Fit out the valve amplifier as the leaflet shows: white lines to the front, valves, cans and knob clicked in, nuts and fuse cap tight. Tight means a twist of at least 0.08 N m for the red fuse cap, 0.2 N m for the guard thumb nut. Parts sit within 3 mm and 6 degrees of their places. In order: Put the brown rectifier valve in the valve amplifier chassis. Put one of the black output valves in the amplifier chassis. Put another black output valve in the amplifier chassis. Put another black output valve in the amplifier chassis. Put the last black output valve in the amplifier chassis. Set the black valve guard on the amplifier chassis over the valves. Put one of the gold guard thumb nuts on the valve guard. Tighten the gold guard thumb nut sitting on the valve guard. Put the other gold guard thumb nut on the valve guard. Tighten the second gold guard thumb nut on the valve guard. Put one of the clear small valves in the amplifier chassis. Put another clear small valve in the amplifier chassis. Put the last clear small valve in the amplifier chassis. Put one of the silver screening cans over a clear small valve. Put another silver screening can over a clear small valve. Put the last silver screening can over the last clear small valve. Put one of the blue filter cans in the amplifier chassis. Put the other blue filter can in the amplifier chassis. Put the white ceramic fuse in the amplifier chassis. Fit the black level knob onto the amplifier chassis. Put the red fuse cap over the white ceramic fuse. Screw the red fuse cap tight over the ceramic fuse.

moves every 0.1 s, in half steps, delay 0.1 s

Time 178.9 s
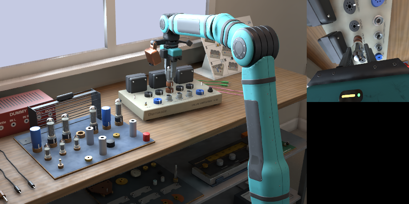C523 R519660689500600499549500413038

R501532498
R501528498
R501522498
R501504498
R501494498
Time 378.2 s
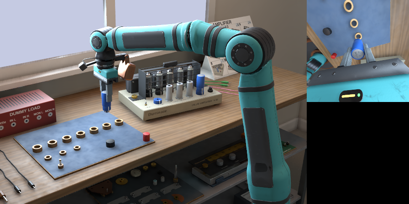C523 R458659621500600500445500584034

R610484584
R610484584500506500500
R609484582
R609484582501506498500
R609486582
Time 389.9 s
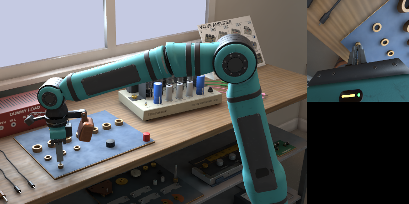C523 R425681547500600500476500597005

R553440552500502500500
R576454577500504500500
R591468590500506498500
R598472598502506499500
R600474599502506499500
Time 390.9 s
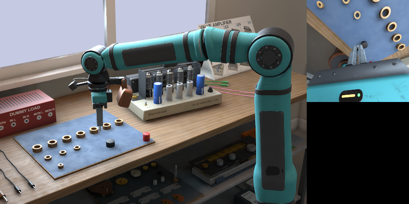C523 R456665579500600499481501598005

R600476600502506498500
R598476600502506498500
R599476599
R600474599502506498500
R600476600
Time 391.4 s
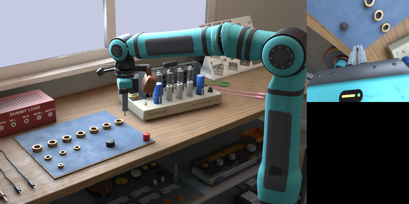C523 R477660600500600500485500599005

R599476599500506498500
R600476600500506500500
R600476600
R599476598502506498500
R600476600502506498500
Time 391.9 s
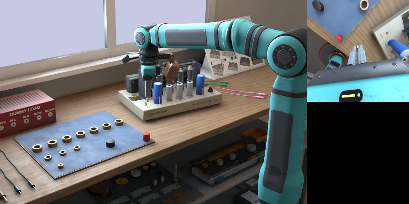C523 R497655621499600499489501599005

R598476599502506498500
R599476600
R600476599502504498500
R598474600502506498500
R599474600
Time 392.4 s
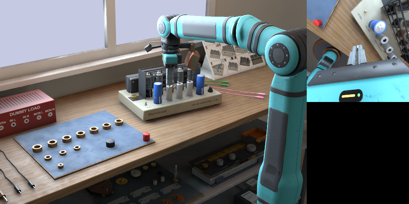C523 R518650642499600500492500600005

R600476599500506498500
R598476600500506498500
R599476599
R598478600502506498500
R599480599
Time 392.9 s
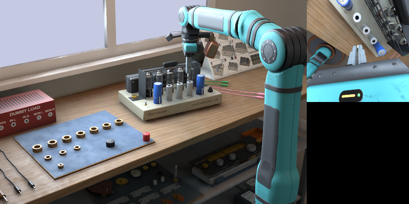C523 R539645663500600499497501600005

R599488599502506500500
R596500598502506500500
R587522587
R572544572502504498500
R548574548
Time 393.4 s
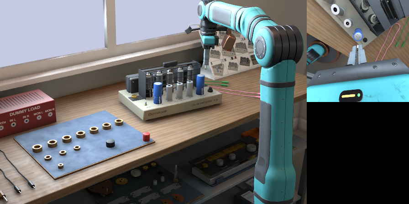C523 R559644684499600500500500600005

R526594526
R510596510
R504580502
R502548498
hold
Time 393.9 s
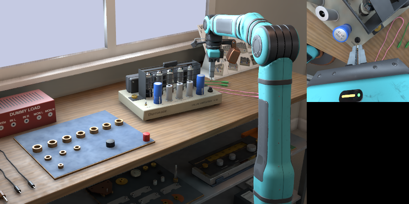C523 R565662691500600500501500600005

R500504498
hold
hold
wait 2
R498496496
hold
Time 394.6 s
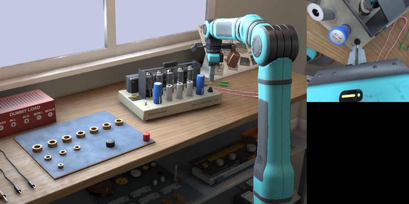C523 R565665691500600501501499600005

hold
R500498496
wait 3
R500504496500500498500
R500512496500500496500
R500520496
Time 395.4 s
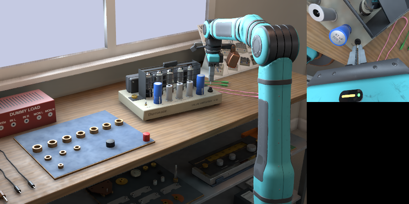C523 R565666690501600500501500600005

R500520496
R500520498
R500520498
R500520498
R500518496
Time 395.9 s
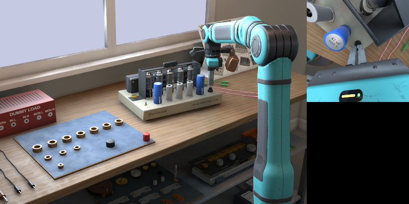C523 R565670690502600500501500600005

R500512496
hold
hold
hold
R500498498498500500539
hold
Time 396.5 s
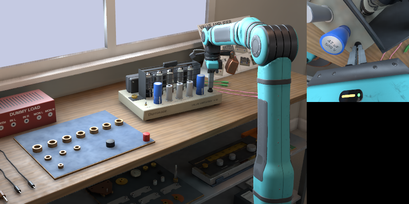C523 R565673690502600501501499600005

R500498498
hold
hold
hold
R500484498
R500460498
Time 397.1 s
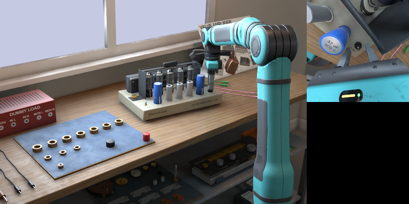C523 R565673690502600500501500600044

R498430496
R496406492500498502500
R482402478500490502500
R461414456500478502500
R440440436500466502500
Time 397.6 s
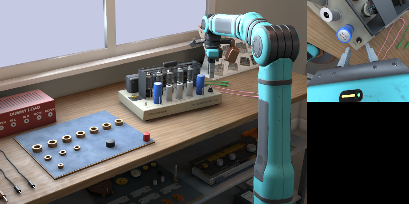C523 R564659689501600500500500600044

R425464421500458502500
R420486412500454502500
R415502408500452500500
R415510407500452500500
R413516407500450500500
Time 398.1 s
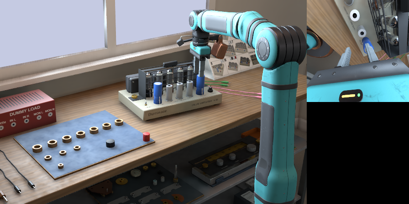C523 R547653672501600500467500595044

R415518409499452502500
R415518409499452502500
R414518408499452502500
R413518407499450502500
R414520409499450502500
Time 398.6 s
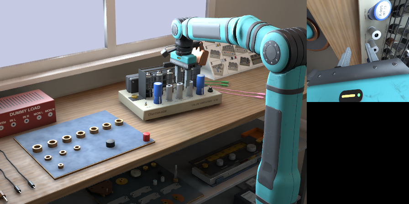C523 R531656655501600500439500579044

R414518407499450501500
R414518408500452503500
R413518408500452503500
R415520408500452503500
R414518410500452500500
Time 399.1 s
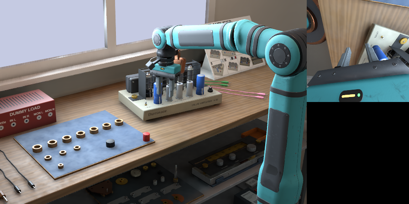C523 R510661634500600500413500549044

R415520409500452500500
R413518409498450501500
R414518409499450503500
R414518409499450502500
R414520408498452502500
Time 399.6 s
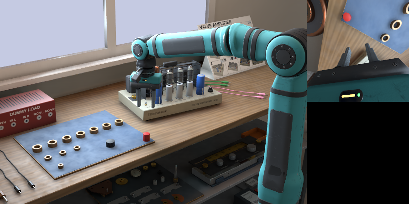C523 R492666615501600501401500515044

R415520409498452500500
R415520409498452500500
R413522409498452502500
R415528411498452502500
R418540414500454502500
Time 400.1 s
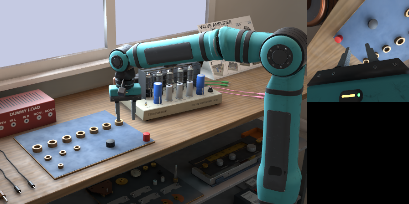C523 R474670596501600500402501479044

R432550427500460502500
R452558448499472502500
R475550471
hold
R497512496
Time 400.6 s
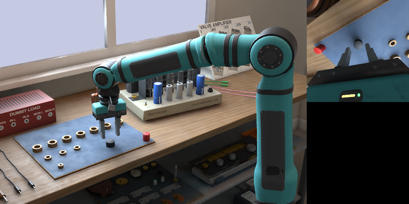C523 R462681584500600500410501457044

hold
hold
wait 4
R504498502
hold
R504498502500498500500
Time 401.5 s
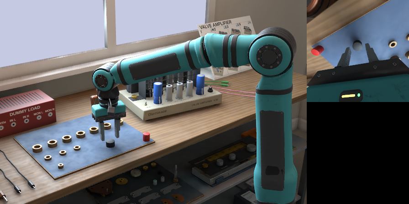C523 R462682584500600500410500457044

hold
hold
hold
R502510501
R504524502
R504534502
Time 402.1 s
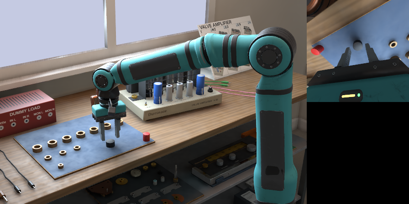C523 R462682584500600500410500457044

R504532500
R503520499
hold
hold
hold
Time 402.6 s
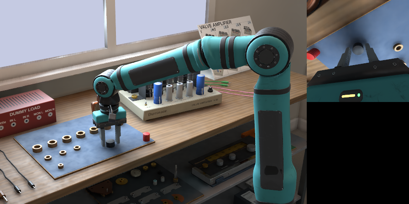C523 R462688584500600500410500457044

R502498501500502500460
R502498501500502500460
R502498501500500500460
R503498499500500500490
R503498499500500500490
R501498498500500500490
hold
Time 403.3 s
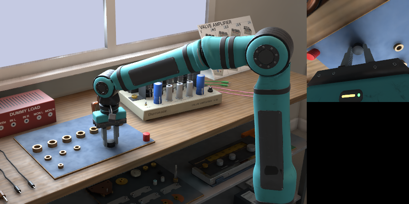C523 R462688584500600500410500457031

hold
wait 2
R505474504500496500500
R508452511500490500500
R515442525500478500500
R520450541500466500500
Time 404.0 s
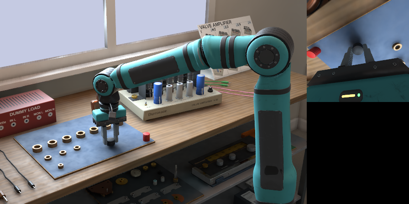C523 R462685584500600500411500455031

R526464553500456500500
R526474556500452500500
R528480557500450500500
R529484556500450500500
R529486556500450500500
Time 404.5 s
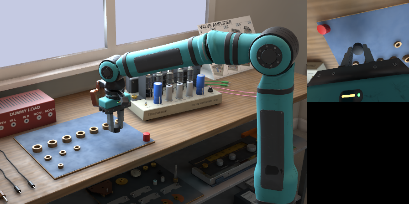C523 R467678595500600500428500430031

R529484557500450500500
R528484557500450500500
R527484556500452500500
R528484555500452500500
R528484556503450501500
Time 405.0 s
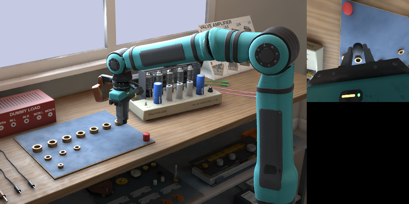C523 R472675605500600499455499411031

R527484556503450501500
R527484557502450499500
R528484557500452500500
R528486557500450500500
R528484556500450500500
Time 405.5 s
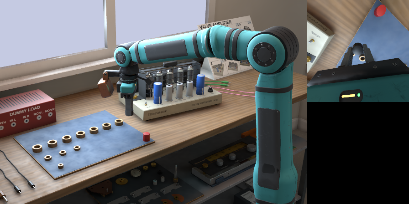C523 R478672619500600500494500400031

R527484554500450500500
R527484555500452500500
R527486555500452500500
R528486556502452499500
R526486556503450499500
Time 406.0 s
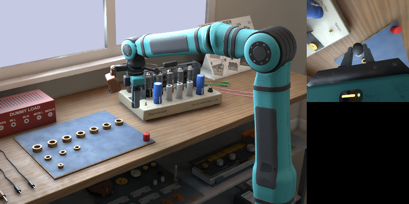C523 R484669631500600499530499405031

R527484556500450500500
R528484556500450500500
R528488556500450500500
R527494553501452498500
R524508547501458498500
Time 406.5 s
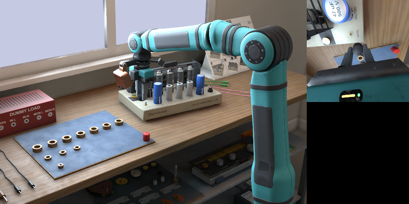C523 R489667643500600500563500422031

R520522538500466500500
R512520524500478500500
R506510510
hold
hold
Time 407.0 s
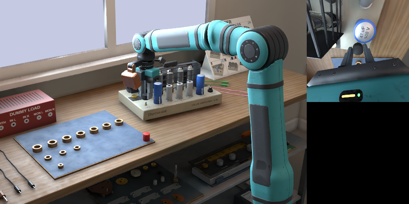C523 R493670651500600500579500438031

hold
hold
hold
R500498497
R499498496
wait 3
R502508499
R503518498
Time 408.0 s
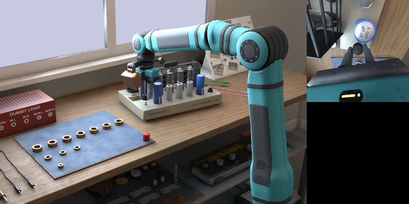C523 R493670650500600500579499439031

R503528498
R502530499
R502530499
R502530499
R500520497
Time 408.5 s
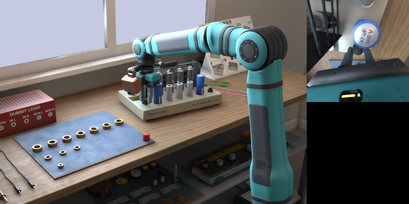C523 R493675651500600500579500439031

R500516497500500500500
hold
hold
R500506497
R500496497
R500494497
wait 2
R500494497500500500511
hold
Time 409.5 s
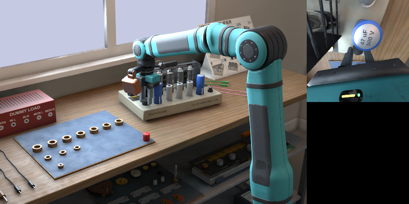C523 R493676651500600500579500439031

hold
R502498499
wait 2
R502494499
R502474496500504500500
R501454492500508500500
R501448476500520500500
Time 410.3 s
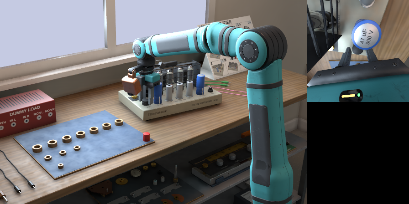C523 R493675650500600500579500438042

R501456463500532500500
R502472453500542500500
R503486451500546500500
R504498449500548500500
R503502448502548501500
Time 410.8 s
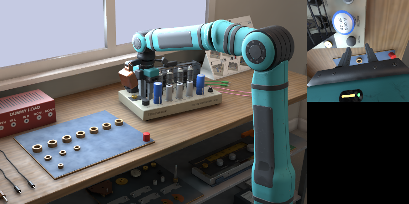C523 R493667645500600500565500424042

R502506448500548500500
R503508448500548500500
R503512450500548500500
R503512450500548500500
R502512448500548500500
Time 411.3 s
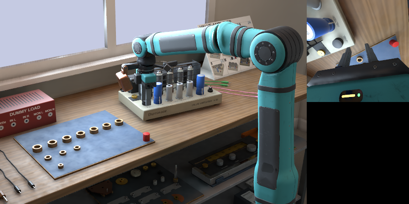C523 R494669633500600500531500405042

R502512449500548500500
R503512448500548502500
R503512448500546502500
R504512448500546500500
R504512450500548500500
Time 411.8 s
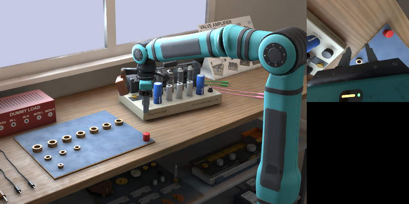C523 R494672623500600500499500400042

R503512449500548500500
R503514449500548500500
R502512450500548500500
R504512448500548500500
R503512449500548500500
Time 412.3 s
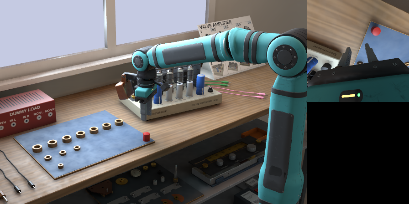C523 R494675612500600500462500408042

R503512449500546500500
R502512450500546500500
R503512449501546502500
R503512449498546501500
R503510453499544501500
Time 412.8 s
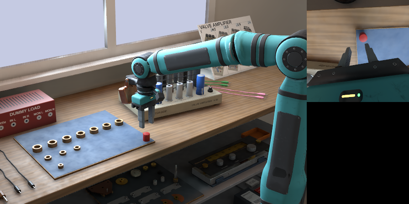C523 R494678601501600500432501427042

R502506469500530500500
R501502483500516500500
R502500494
hold
hold
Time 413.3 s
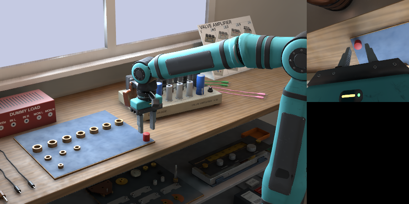C523 R495680595500600500419500442042

hold
R500512500500500500497
R500524500
R500534500
R501530498
R504520498
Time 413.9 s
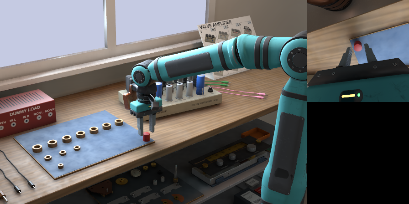C523 R494683595500600500419500442039

hold
hold
R500498500
hold
hold
hold
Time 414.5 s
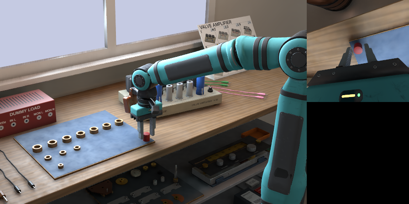C523 R495686595500600500419500442039

R501498498500500500492
hold
hold
R503498500502500501492
hold
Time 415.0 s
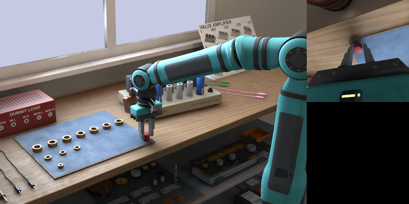C523 R495686595500600500419500442025

R503498500500500500492
hold
hold
hold
hold
R502474501
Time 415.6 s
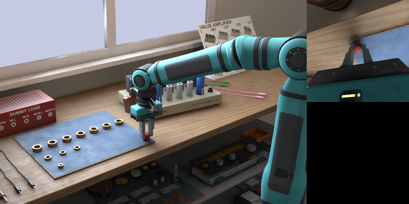C523 R495686595500600500419500442025

R505450506502504501500
R520426527502516501500
R538420547500528500500
R553430569500538500500
R562444579500544500500
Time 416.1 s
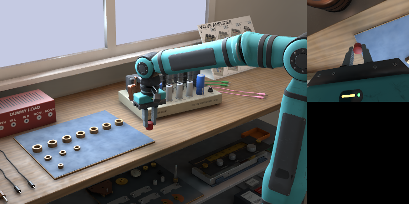C523 R497676599500600500414500448025

R563456585500546500500
R567464587501548498500
R566466588501548498500
R566468588501550498500
R566468585500550498500
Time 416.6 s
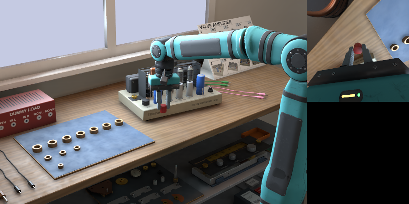C523 R512666618499600499401499483025

R567468586502548498500
R567468586502548498500
R567468587502548498500
R565468587500550498500
R566468587500548500500
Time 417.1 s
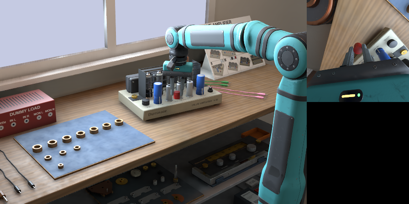C523 R525659637500600500402500519025

R566468587502548500500
R567468586502548499500
R566466586501550497500
R565468586501550497500
R565468587501548497500
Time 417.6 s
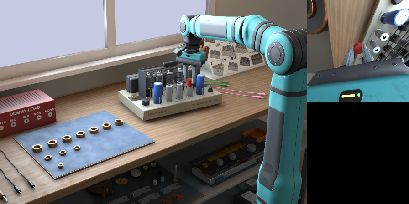C523 R538653654499600500413499549025

R565468586502548499500
R565468586500548500500
R565472584500548500500
R565478585500548500500
R565486585501548498500
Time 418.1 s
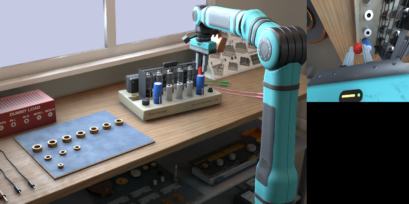C523 R553647674499600500439500579025

R560504580501546498500
R555526571501542498500
R540556553501530498500
R526580531501520498500
R512586513
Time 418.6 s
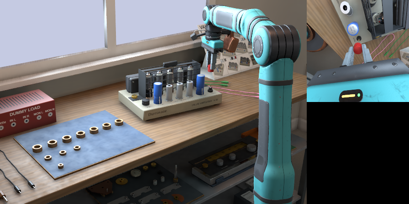C523 R564652690500600500465500594025

R504574501
R501546496
R501520496
R501504498
hold
